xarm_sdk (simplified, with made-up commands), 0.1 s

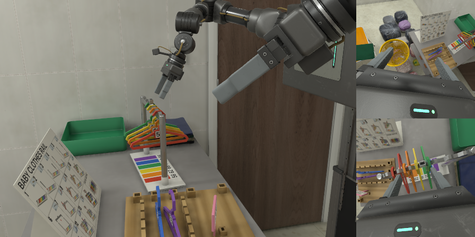R 531 -375 1179, 50 0 -87, 0 -100 0, 74. L 592 450 1379, 59 -49 -64, -64 -77 0, 110. Base. Camera 784 865 1472, -24 -92 -30, -97 26 -3
right.set_servo_cartesian([531.4, -375.2, 1179.2, -180.0, -29.9, 0.2])
right.set_gripper_position(575)
left.set_servo_cartesian([591.5, 449.8, 1379.2, 179.7, -50.0, -39.8])
left.set_gripper_position(850)
base.move(0.0, 0.0, 0.0)

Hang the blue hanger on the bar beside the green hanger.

right.set_servo_cartesian([548.0, -323.8, 1185.3, -180.1, -28.1, -1.2])
left.set_servo_cartesian([591.5, 450.6, 1379.0, 179.7, -50.0, -39.8])
